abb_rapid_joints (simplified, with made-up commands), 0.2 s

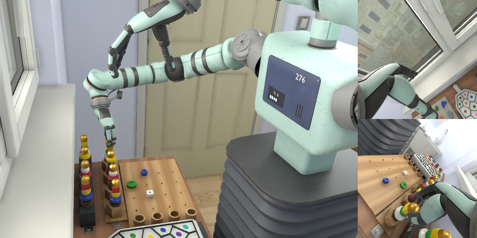R joints 34 57 -26 69 132 -103 -57, 460 -370 122, 0 0 -100, -3 100 0, 26, tips 13 20 104, 20 59 105, 5 59 105. L joints 124 57 -83 100 121 -98 100, 482 82 530, 0 0 -100, -100 0 0, 81, tips 13 10 103, 18 -89 104, 3 -90 105. Torso joints 312. Base. Camera 637 590 705, -36 -82 -45, -93 37 8
T_ROB_R: MoveAbsJ [33.9,56.6,-25.8,69.2,131.8,-102.7,-57.4], v10, fine, tool0;
T_ROB_R: g_MoveTo 25.8;
T_ROB_R: Set_thumb [12.9,20.2,104.0];
T_ROB_R: Set_index [20.4,58.6,104.9];
T_ROB_R: Set_middle [5.3,58.7,105.1];
T_ROB_L: MoveAbsJ [124.5,57.4,-83.1,99.9,121.5,-98.4,100.4], v10, fine, tool0;
T_ROB_L: g_MoveTo 80.6;
T_ROB_L: Set_thumb [12.7,10.3,103.3];
T_ROB_L: Set_index [17.8,-89.1,104.2];
T_ROB_L: Set_middle [3.4,-89.6,105.2];
Set_torso [312.2];
Set_base [0.0,0.0,0.0];

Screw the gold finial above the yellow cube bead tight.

T_ROB_R: MoveAbsJ [44.2,52.0,-33.0,57.3,140.5,-124.7,-69.1], v300, fine, tool0;
T_ROB_R: g_MoveTo 26.1;
T_ROB_R: Set_thumb [13.0,20.0,104.1];
T_ROB_R: Set_index [19.6,58.3,104.9];
T_ROB_R: Set_middle [5.3,58.4,105.0];
T_ROB_L: MoveAbsJ [124.5,57.4,-83.1,100.0,121.6,-98.4,100.5], v10, fine, tool0;
